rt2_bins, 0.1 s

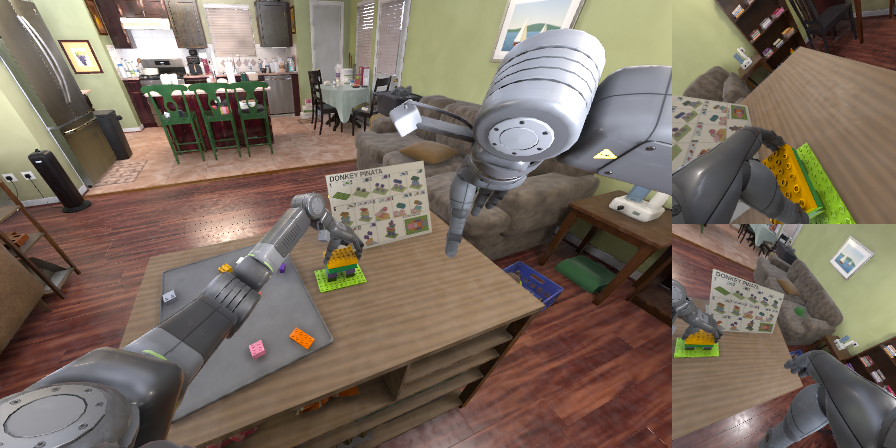R 435 6 427, 0 0 -100, 100 0 0, 96, tips 15 -12 123, 21 106 124, 4 106 125, -13 107 122, -28 104 102. L 603 269 107, -2 4 -100, -67 74 5, 89, tips 15 8 124, 23 -97 126, 6 -97 125, -10 -43 56, -22 -42 51. Base. Camera 69 38 661, 73 35 -59, 43 -90 0

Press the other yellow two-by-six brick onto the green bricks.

0 128 128 128 128 128 128 0 128 128 128 128 128 128 128 128 128 128 128 128 128 128 128 128 128 128 125 125 128 57 128 128 128 128 128 128 128 128 128 128 128 128 128 128 128 128 128 128
